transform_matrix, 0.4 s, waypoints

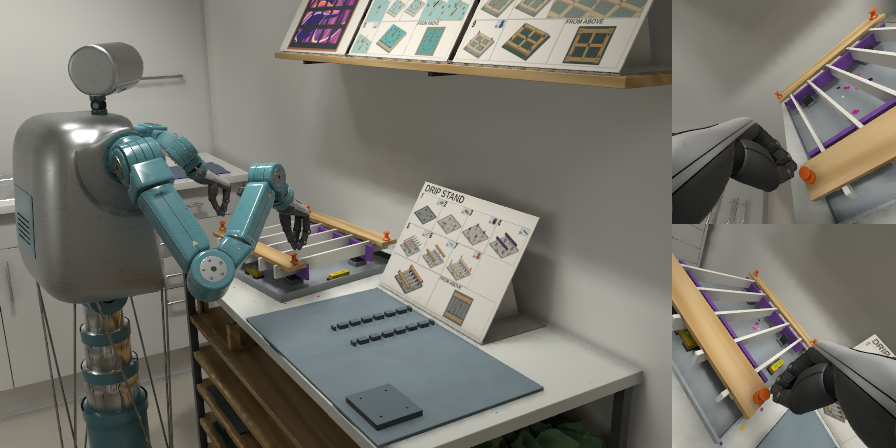R 410 -299 144, 0 0 -100, 96 27 0, 0, tips 14 45 123, 22 50 125, 5 49 124. L 403 102 145, 0 0 -100, -98 -19 0, 0, tips 13 -45 122, 21 -50 125, 4 -49 125. Base. Camera -474 -1719 687, 56 78 -28, 81 -59 -2
right matrix: -0.273 0.962 0.000 0.410 0.962 0.273 0.002 -0.299 0.002 0.001 -1.000 0.144; gripper: 0.000; thumb: 0.014 0.045 0.123; index: 0.022 0.050 0.125; middle: 0.005 0.049 0.124
left matrix: 0.188 -0.982 0.002 0.403 -0.982 -0.188 -0.001 0.102 0.001 -0.002 -1.000 0.145; gripper: 0.000; thumb: 0.013 -0.045 0.122; index: 0.021 -0.050 0.125; middle: 0.004 -0.049 0.125
base: 0.000 0.000 0.000

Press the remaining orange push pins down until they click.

right matrix: -0.273 0.962 0.000 0.410 0.962 0.273 0.002 -0.298 0.002 0.001 -1.000 0.131; thumb: 0.017 0.060 0.116; index: 0.020 0.038 0.119; middle: 0.005 0.044 0.122
left matrix: 0.188 -0.982 0.003 0.402 -0.982 -0.188 -0.001 0.102 0.001 -0.002 -1.000 0.130; thumb: 0.017 -0.059 0.116; index: 0.020 -0.038 0.119; middle: 0.005 -0.044 0.122
base: 0.000 0.000 0.001
